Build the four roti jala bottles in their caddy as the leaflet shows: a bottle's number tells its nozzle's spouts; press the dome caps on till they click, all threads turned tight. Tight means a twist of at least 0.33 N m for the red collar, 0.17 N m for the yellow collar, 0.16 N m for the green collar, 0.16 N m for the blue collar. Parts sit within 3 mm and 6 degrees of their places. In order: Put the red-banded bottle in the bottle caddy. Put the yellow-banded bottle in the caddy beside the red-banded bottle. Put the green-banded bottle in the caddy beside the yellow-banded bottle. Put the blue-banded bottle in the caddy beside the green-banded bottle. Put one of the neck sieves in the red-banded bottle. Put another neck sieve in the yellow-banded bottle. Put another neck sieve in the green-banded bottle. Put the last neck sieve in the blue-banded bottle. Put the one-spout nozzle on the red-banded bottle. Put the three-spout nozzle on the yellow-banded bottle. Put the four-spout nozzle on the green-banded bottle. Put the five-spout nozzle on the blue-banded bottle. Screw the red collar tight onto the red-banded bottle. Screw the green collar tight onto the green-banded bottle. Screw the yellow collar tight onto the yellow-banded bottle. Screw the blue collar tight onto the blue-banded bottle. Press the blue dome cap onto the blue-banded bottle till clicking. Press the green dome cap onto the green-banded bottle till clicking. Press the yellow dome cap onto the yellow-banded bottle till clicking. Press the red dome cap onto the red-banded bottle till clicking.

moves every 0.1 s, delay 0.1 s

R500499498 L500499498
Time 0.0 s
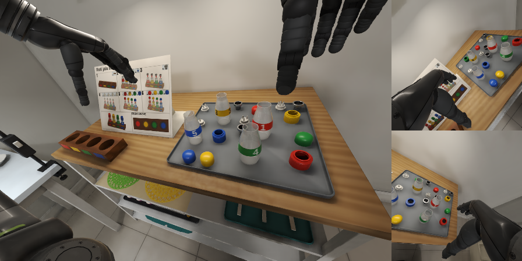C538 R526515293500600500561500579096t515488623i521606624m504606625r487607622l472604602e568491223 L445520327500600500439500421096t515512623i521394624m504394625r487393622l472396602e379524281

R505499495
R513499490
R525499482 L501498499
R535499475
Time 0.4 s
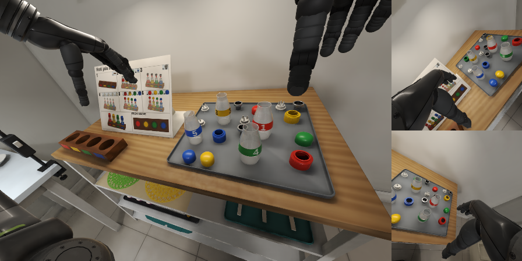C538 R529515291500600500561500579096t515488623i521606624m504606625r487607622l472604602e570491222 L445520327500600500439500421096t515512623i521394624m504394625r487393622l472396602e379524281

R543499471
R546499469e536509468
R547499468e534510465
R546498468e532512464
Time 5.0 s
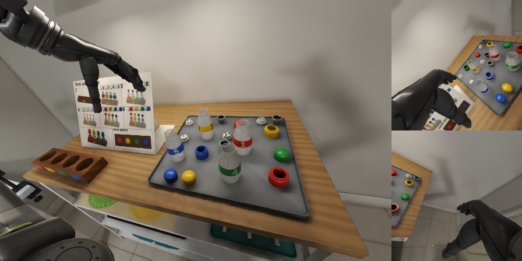C536 R579516263500600500562500579096t515488623i521606624m504606625r487607622l472604602e606511193 L448527331500600500438500421096t515512623i521394624m504394625r487393622l472396602e380529286

R500480498e497486503 Le495497505
R500479498e497485503 Le496498506
R501478499e497484503 Le496499506
R501478499e496483502 Le495496503
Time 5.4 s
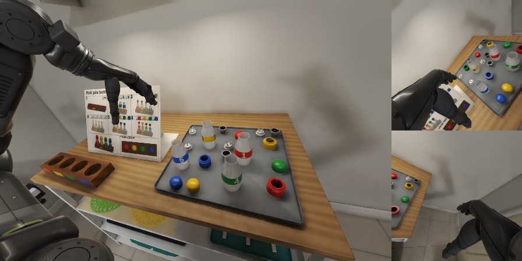C534 R583518267500600500562500578096t515488623i521606624m504606625r487607622l472604602e609516198 L453537337500600500438500422096t515512623i521394624m504394625r487393622l472396602e382538294

R501478499e496483502 Le493490497
R501480499e497484502 Le490482489
R501480499e496484502 L501498498e489478485
R501482499e496484501 L500498498e489477484
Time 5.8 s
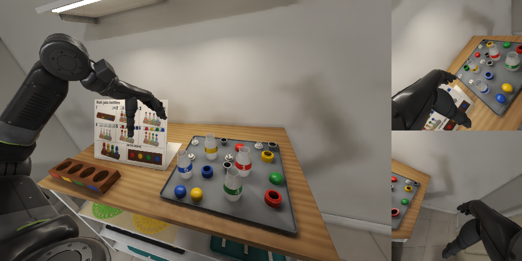C532 R588522272500600500563500578096t515488623i521606624m504606625r487607622l472604602e612521204 L458549343500600500437500422096t515512623i521394624m504394625r487393622l472396602e385547300

R501483499e496486501 Le491479486
R501484500e496486500 Le492481488
R501488500e497489500 Le494484491
R502490500e498491500 L501498499e495488493
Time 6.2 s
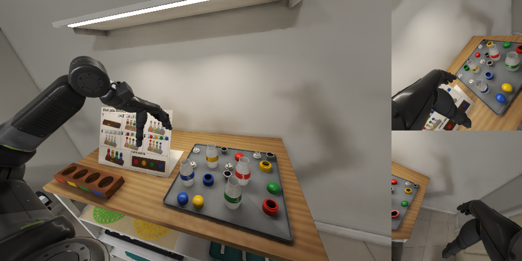C530 R591524276500600500563500578096t515488623i521606624m504606625r487607622l472604602e614524208 L461557347500600500437500422096t515512623i521394624m504394625r487393622l472396602e384547299

R502493499500500500500e498494500 L501497498e497491496
R502496499 Le498495497
L501498499
hold
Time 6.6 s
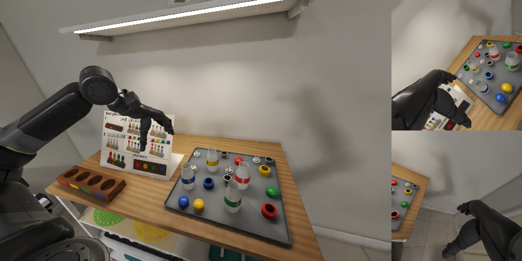C529 R593525278500600500563500578096t515488623i521606624m504606625r487607622l472604602e615526210 L463561348500600500437500422096t515512623i521394624m504394625r487393622l472396602e385547299

hold
R501499499
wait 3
Li501500500m501500500r500516501l500505502
Li502500500r500543492l502529507
